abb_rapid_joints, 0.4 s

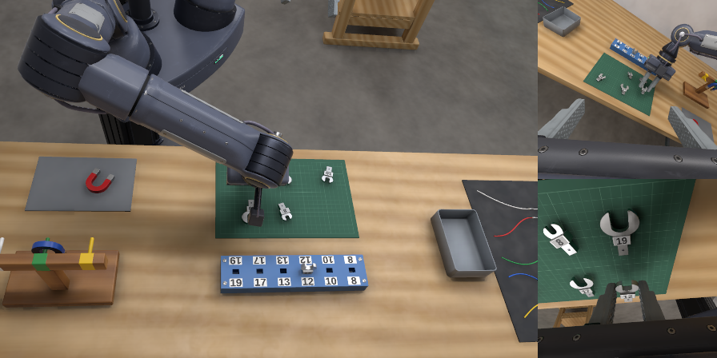R joints 30 50 39 84 151 -74 67, 477 -199 52, -28 34 -90, -77 -64 0, 29. L joints -15 -11 -5 131 41 28 127, 383 85 274, 52 -65 -56, -55 -75 36, 110. Torso joints 521. Camera 714 -632 806, -23 50 -83, 80 58 13
T_ROB_R: MoveAbsJ [30.5,49.7,38.6,84.0,151.1,-73.7,67.3], vmax, fine, tool0;
T_ROB_R: g_MoveTo 28.5;
T_ROB_L: MoveAbsJ [-15.4,-10.6,-5.2,130.5,40.6,28.0,127.2], vmax, fine, tool0;
T_ROB_L: g_MoveTo 110.0;
Set_torso [521.1];

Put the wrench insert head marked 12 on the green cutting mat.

T_ROB_R: MoveAbsJ [34.4,55.3,42.7,83.6,148.7,-74.5,68.0], vmax, fine, tool0;
T_ROB_R: g_MoveTo 0.2;
T_ROB_L: MoveAbsJ [-15.4,-10.6,-5.1,130.5,40.4,28.0,127.3], vmax, fine, tool0;
